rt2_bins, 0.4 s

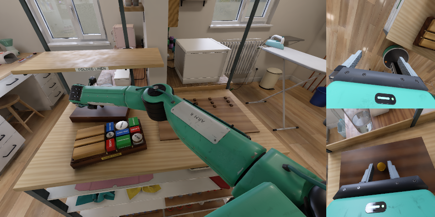R 846 60 67, 63 -24 -74, -37 -93 -1, 41. L 513 439 267, 0 0 -100, 0 -100 0, 110. Base. Head -23 39. Camera 135 -30 540, 71 -30 -63, -38 -92 0

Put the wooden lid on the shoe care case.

0 128 128 126 128 129 128 159 128 128 128 128 128 128 0 128 128 128 128 128
